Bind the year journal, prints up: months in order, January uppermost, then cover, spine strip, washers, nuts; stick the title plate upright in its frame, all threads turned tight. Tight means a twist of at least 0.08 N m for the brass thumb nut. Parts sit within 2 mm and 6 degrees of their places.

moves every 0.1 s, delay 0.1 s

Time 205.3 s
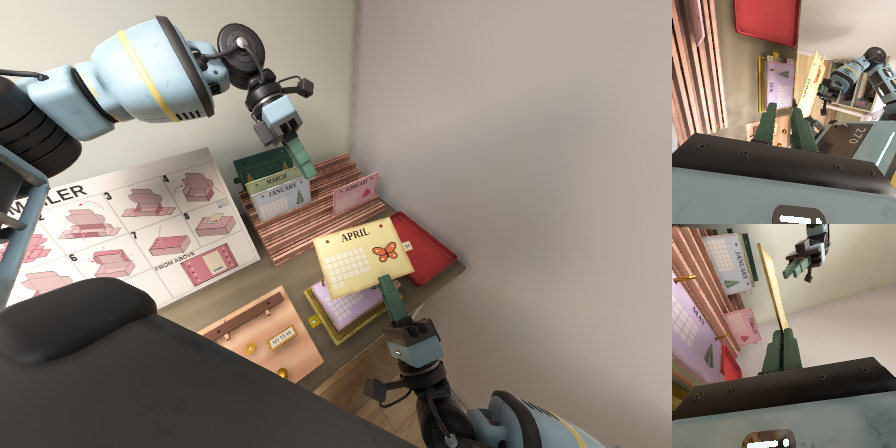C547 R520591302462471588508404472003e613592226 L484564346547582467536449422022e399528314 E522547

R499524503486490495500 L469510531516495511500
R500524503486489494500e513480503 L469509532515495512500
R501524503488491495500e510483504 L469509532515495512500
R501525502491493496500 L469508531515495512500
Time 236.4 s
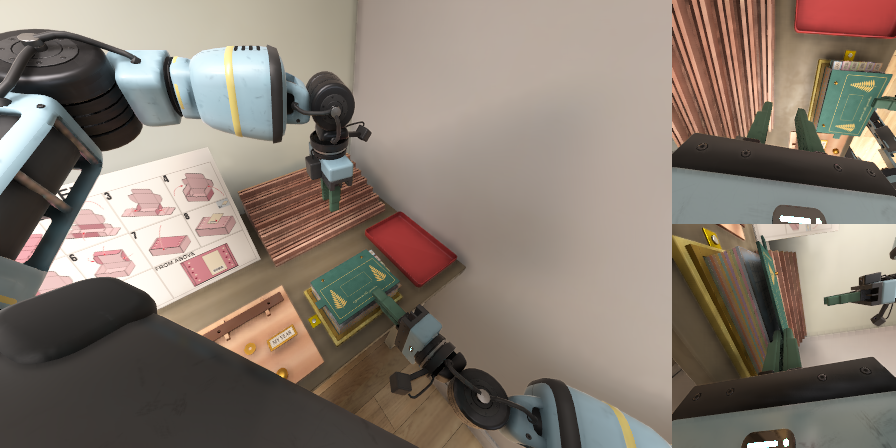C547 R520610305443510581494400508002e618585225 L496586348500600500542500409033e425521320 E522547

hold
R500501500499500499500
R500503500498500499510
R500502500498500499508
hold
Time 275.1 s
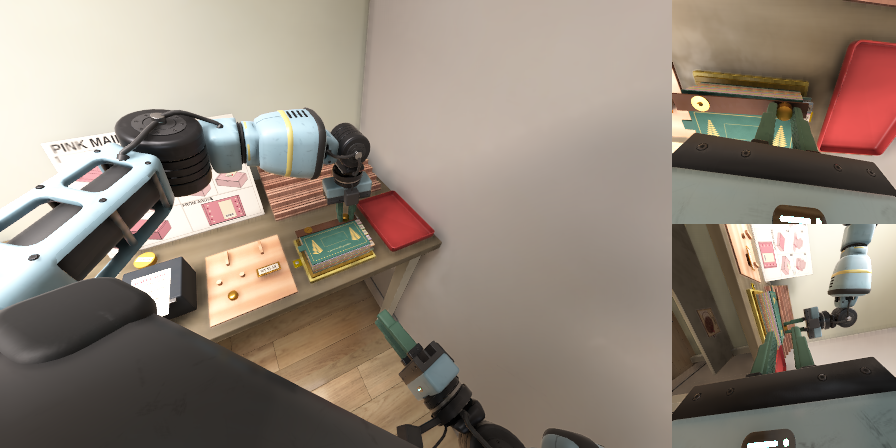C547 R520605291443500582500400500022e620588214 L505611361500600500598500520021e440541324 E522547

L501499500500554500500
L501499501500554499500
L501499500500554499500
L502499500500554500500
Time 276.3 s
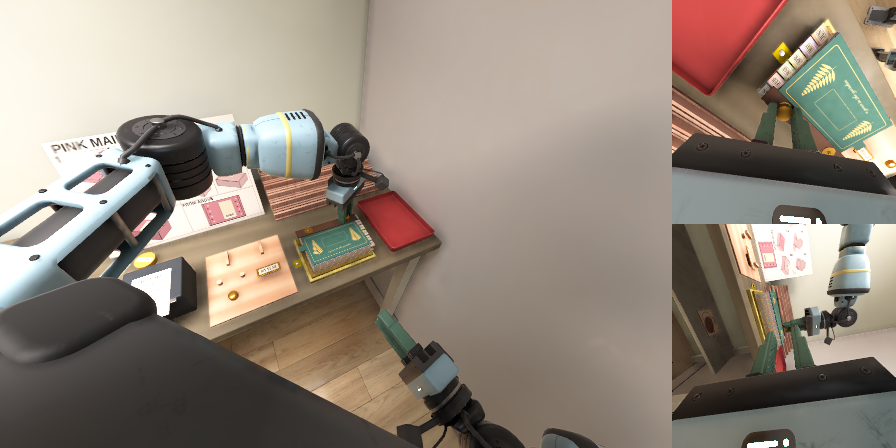C547 R520605291443500582500400500022e620588214 L505611361500600500439500420021e439543324 E522547

L502500499500554500500
L502500499500554500500
L502500499500554500500
L501500499499554500500e501498500
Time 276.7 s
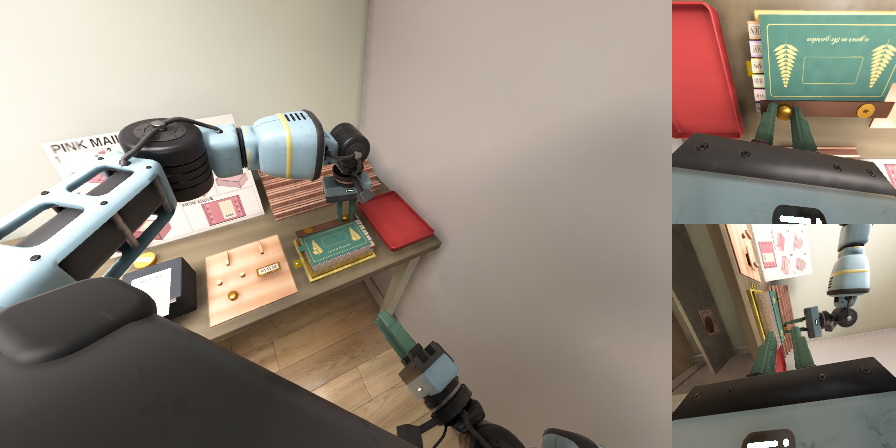C547 R520605291443500582500400500022e620588214 L505611361500600501401500489021e439544324 E522547

L501500499499554500500
L501500499500554500500
L501499499500550500500
L500499499500531500500
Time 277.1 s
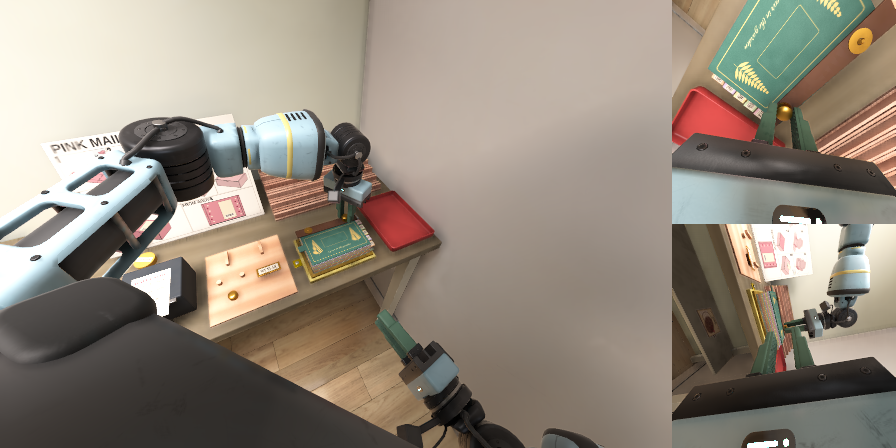C547 R520605291443500582500400500022e620588214 L506611361500600500423500564021e439544324 E522547

L500500499500511500500
hold
hold
L500500500500477499510
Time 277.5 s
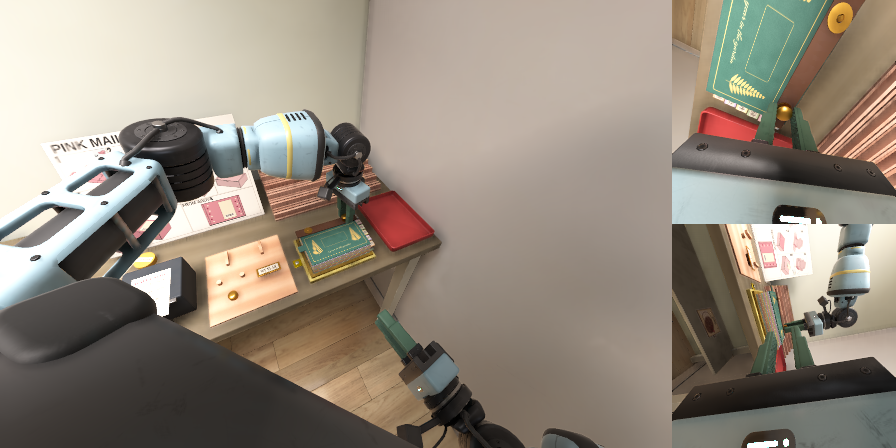C547 R520605291443500582500400500022e620588214 L506611361500600501436499577021e439544324 E522547

L500500499500455499508
L500500499499447499500
L500500500499446500500e502497500
L500500501500445500500
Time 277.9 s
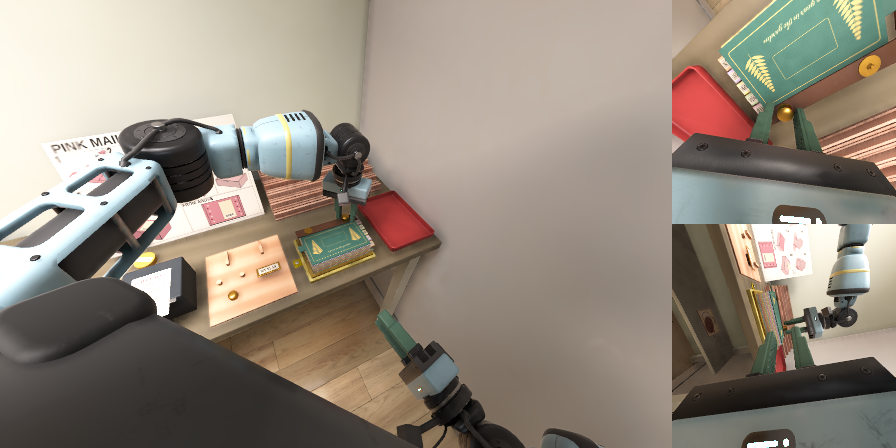C547 R520605291443500582500400500022e620588214 L505611361500600500403500524029e439544324 E522547

L500499501501446500500
L499500500500446500500
L500500500500445499500
L500501500500445499500
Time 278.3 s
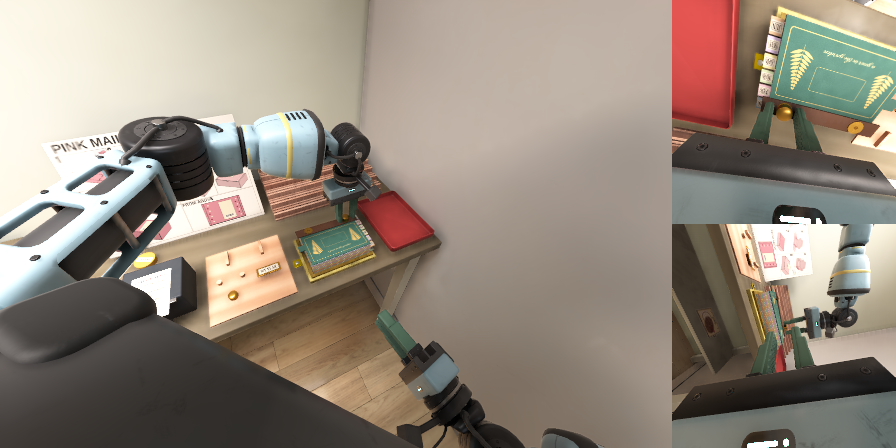C547 R520605291443500582500400500022e620588214 L505611361500600500416500446029e439544324 E522547

L500500500500446500500e501496500
L500500500500446500500
L500499500500446500500
L500500500500445499500
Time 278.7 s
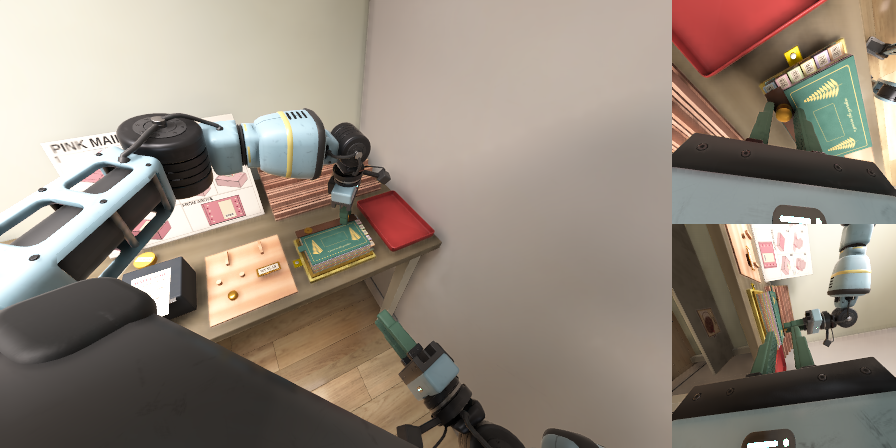C547 R520605291443500582500400500022e620588214 L506611361500600500482500402029e439543324 E522547

L500500500500445499500
L500500500500446500500e502497500
L500500500500446500500
L500500500500446500500
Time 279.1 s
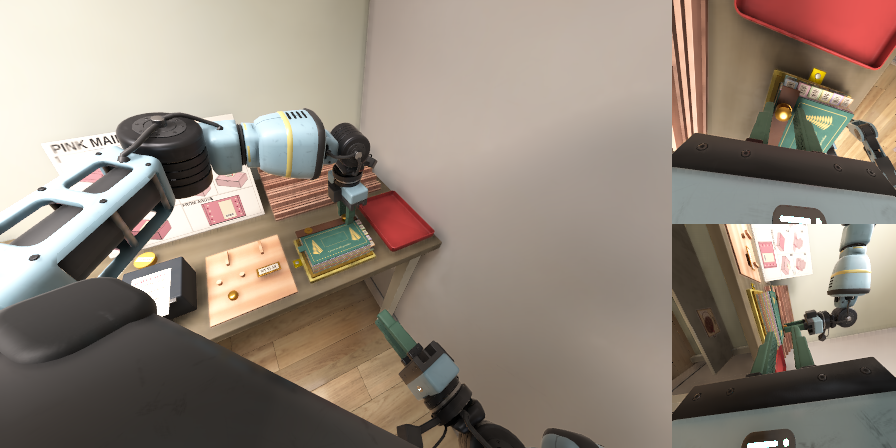C547 R520605291443500582500400500022e620588214 L506611361500600500560500420029e439542324 E522547

L499501500500446500500
L500500500500446500500
L500500500500445500500e502495500
L500500500500446499500
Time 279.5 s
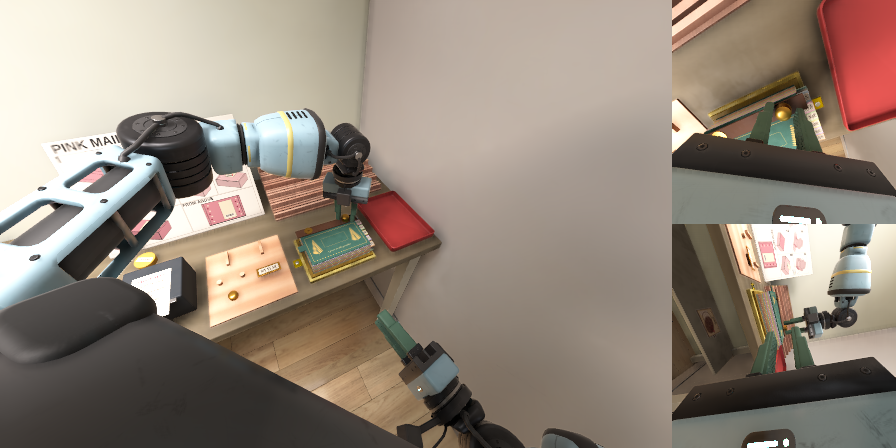C547 R520605291443500582500400500022e620588214 L506611361500600500599500488029e440542324 E522547

L501499500500446499500
L500500500500446500500
L500500500500445500500
L500500500500445500500
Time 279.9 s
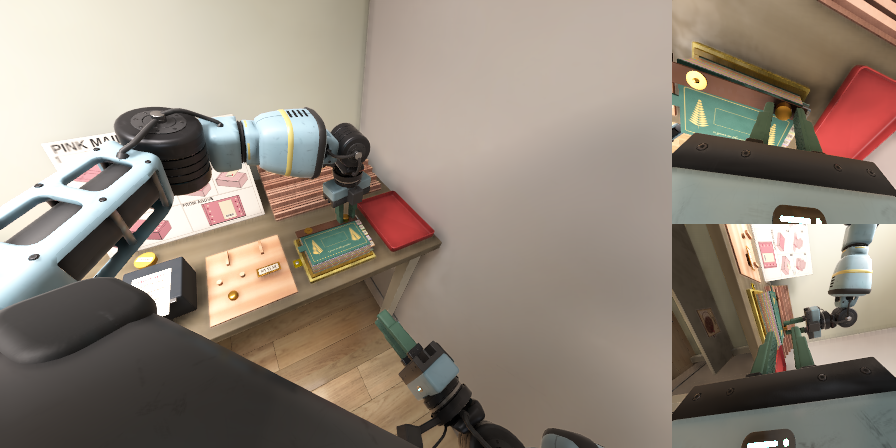C547 R520605291443500582500400500022e620588214 L506611361500600500577500564029e440541324 E522547

L500500500500446500500e500495499
L500500500500446500500
L500500500500453500471
L500500499500491500500
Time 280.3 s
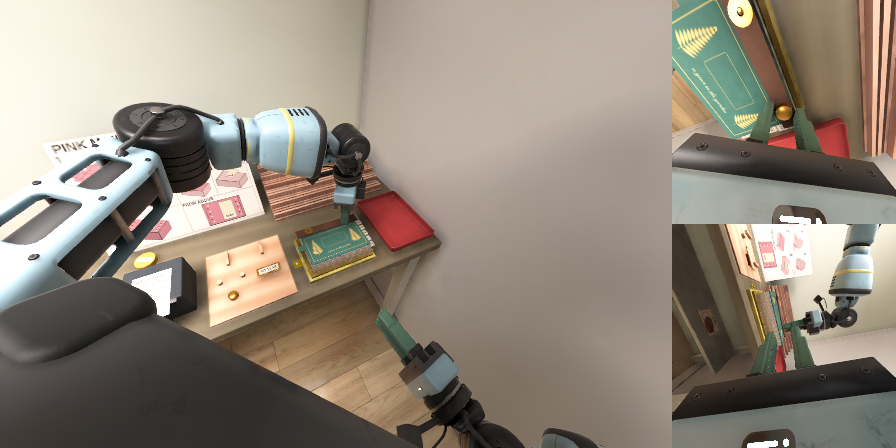C547 R520605291443500582500400500022e620588214 L506611361500600500507500600029e440539324 E522547

L500500500500532500500
L500500500499551500500
L500500500500554500500
L500500500500555500500
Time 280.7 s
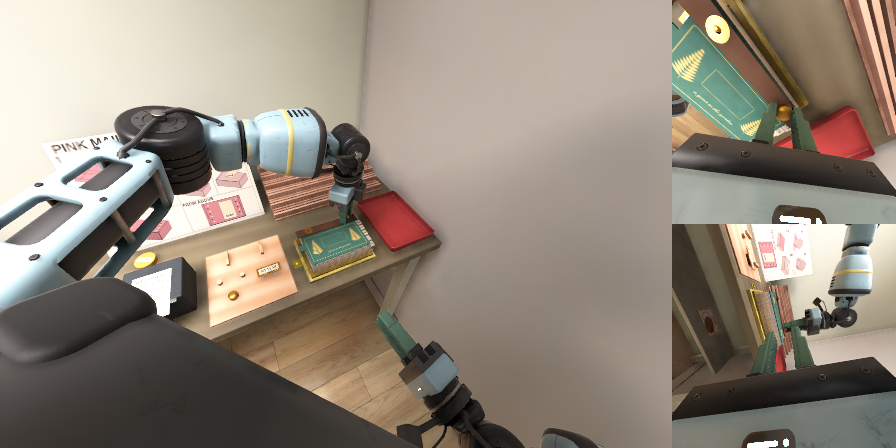C547 R520605291443500582500400500022e620588214 L505611361500600500548500587021e440540324 E522547

L500500500500555500500
L501500500500554500500
L501500500500554500500e501499500
L501500500500555500500
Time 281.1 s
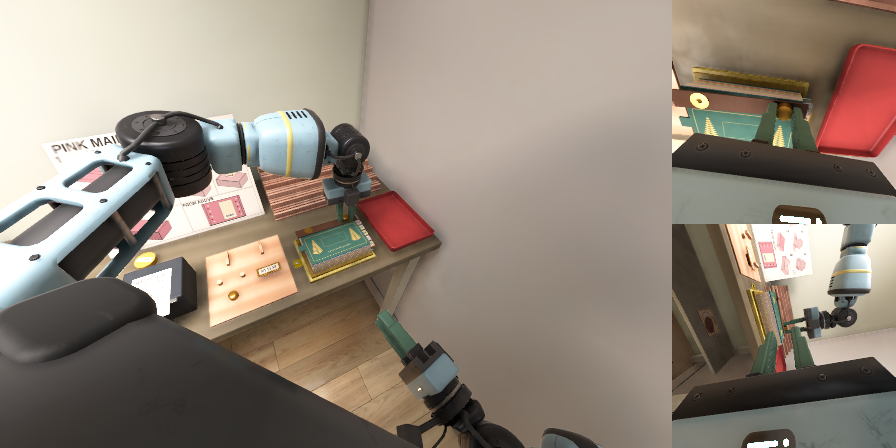C547 R520605291443500582500400500022e620588214 L505611361500600500597500524021e440542324 E522547

L501500500500555500500
L501500500500554500500
L501500500501554500500
L501500500501555500500
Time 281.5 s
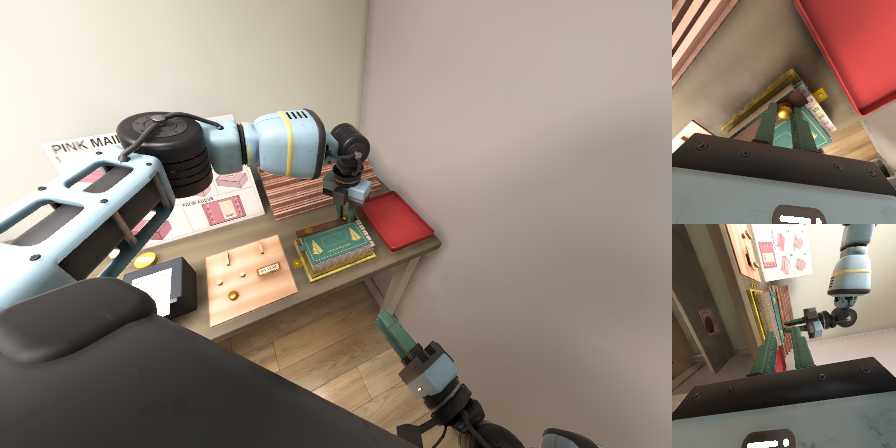C547 R520605291443500582500400500022e620588214 L505612361500600500584500446021e440542324 E522547

L501500500500555500500
L502500500500555500500
L502500500500555500500
L502500500500554500500e502498500
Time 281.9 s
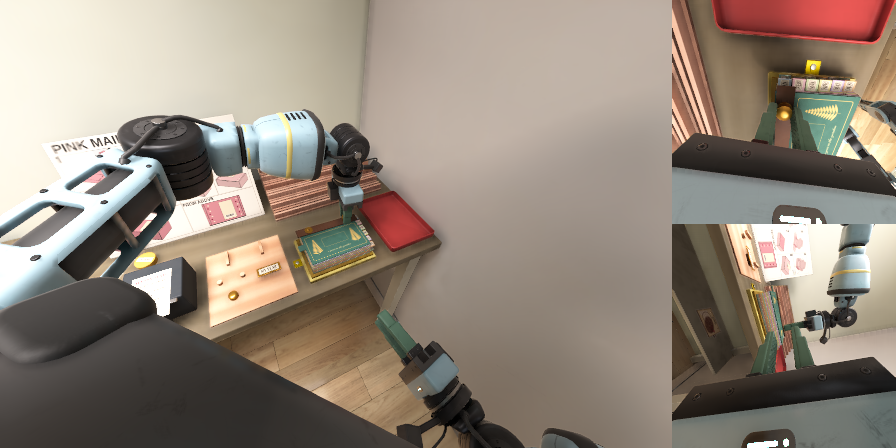C547 R520605291443500582500400500022e620588214 L505612361500600500518500402021e439543324 E522547

L502500500500554500500
L502500499501555500500
L502500499501555500500
L502500499500555500500
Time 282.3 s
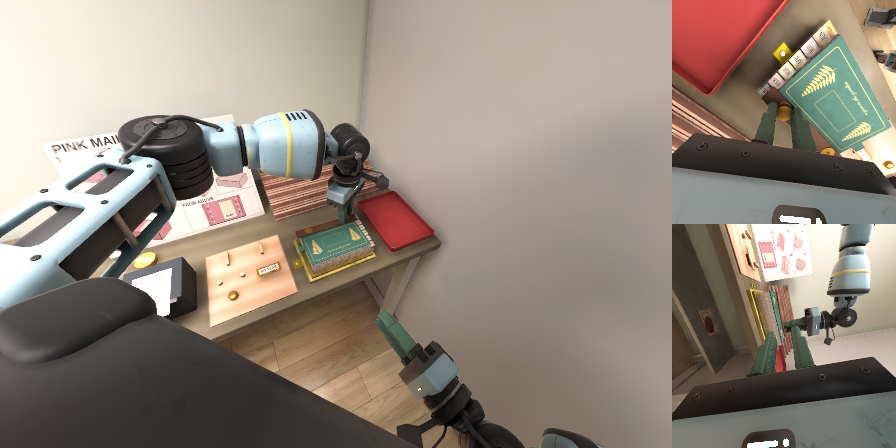C547 R520605291443500582500400500022e620588214 L505612361500600500440500420021e439543324 E522547

L502500499500555500500
L502500499500554500500
L502500499499554500500
L501500499499555500500
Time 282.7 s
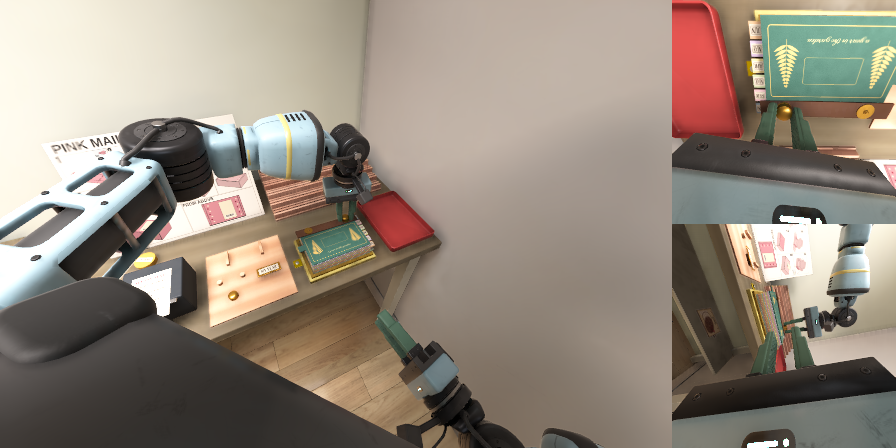C547 R520605291443500582500400500022e620588214 L505612361500600501401500488021e439544324 E522547

L501500499500555500500
L501500499500554500500
L501500499500551501500e502497500
L501500499500532501500
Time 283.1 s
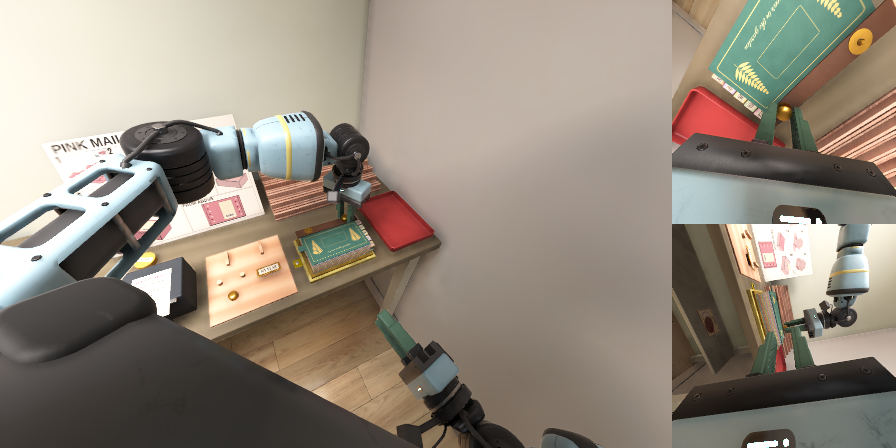C547 R520605291443500582500400500022e620588214 L505612361500600500423500564021e439545324 E522547

L501500499500511500500
L501500499500502500500
hold
L500500499500496500510
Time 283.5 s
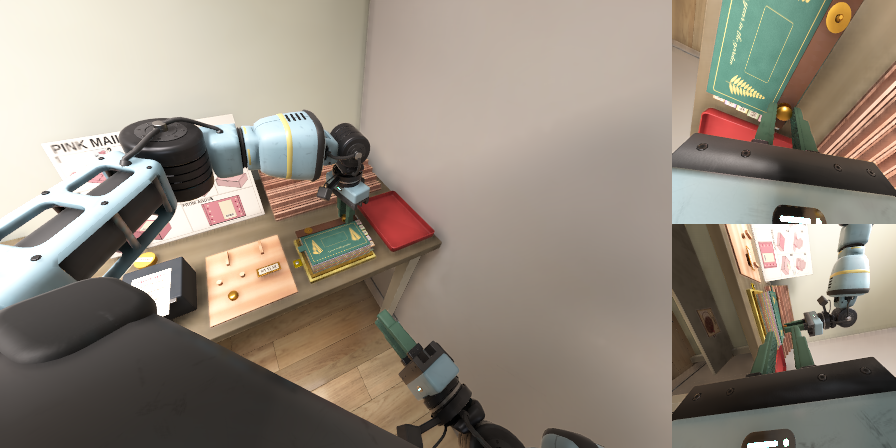C547 R520605291443500582500400500022e620588214 L506611361500600500437500578021e439544324 E522547

L500500499500477500508
L501500500500456500500
L500500501500447499500
L500500500500445499500
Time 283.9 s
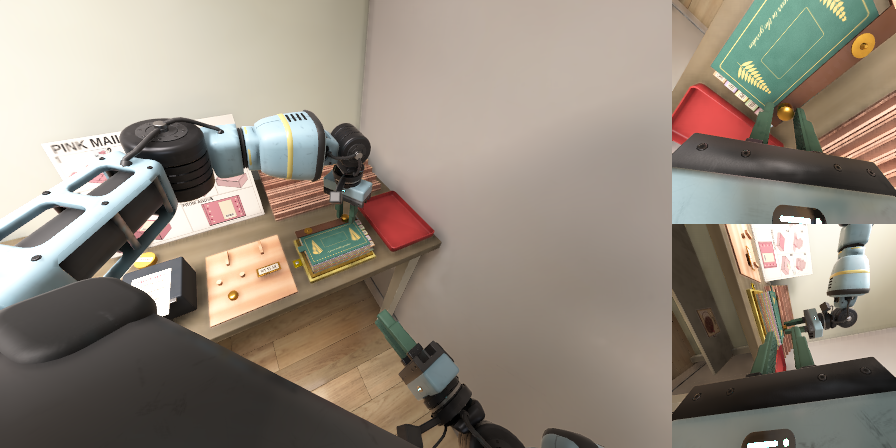C547 R520605291443500582500400500022e620588214 L506611361500600500410500544029e439544324 E522547

L499500500500445500500
L500500500500446500500e501496500
L500500500500446500500
L500500500500445499500
